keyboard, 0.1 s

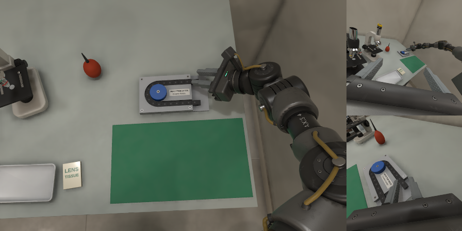R 44 696 349, -74 57 36, 44 0 90, 27. L -577 448 -50, 75 19 63, 66 -21 -72, 110. Camera 733, -4 95 32, 100 4 0

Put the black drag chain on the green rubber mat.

R> f4
